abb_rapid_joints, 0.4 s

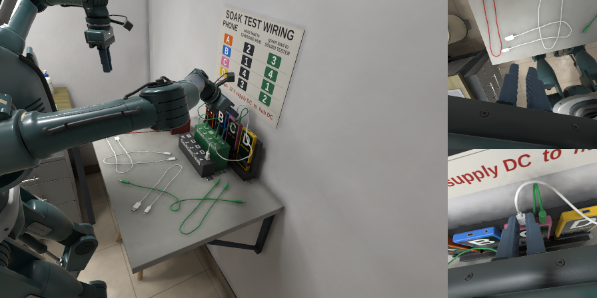R joints 100 7 -107 65 -124 57 -105, 701 -12 211, 78 1 -63, 1 -100 0, 11. L joints 146 60 -115 124 -57 93 -146, 327 232 312, 6 -4 -100, -43 -90 0, 13. Torso joints 412. Base. Camera 192 -689 606, 49 68 -55, 85 -51 14
T_ROB_R: MoveAbsJ [100.0,7.0,-106.8,65.3,-123.9,56.8,-105.2], vmax, fine, tool0;
T_ROB_R: g_MoveTo 10.7;
T_ROB_L: MoveAbsJ [146.3,59.8,-115.4,124.0,-56.6,92.6,-146.0], vmax, fine, tool0;
T_ROB_L: g_MoveTo 12.5;
Set_torso [412.4];
Set_base [0.0,0.0,0.0];

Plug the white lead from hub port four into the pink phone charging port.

T_ROB_R: MoveAbsJ [98.2,6.1,-107.5,63.2,-123.8,55.6,-105.7], vmax, fine, tool0;
T_ROB_R: g_MoveTo 0.4;
T_ROB_L: MoveAbsJ [146.0,59.5,-115.5,123.5,-56.6,92.5,-146.4], vmax, fine, tool0;
Set_base [-0.1,-0.1,0.0];
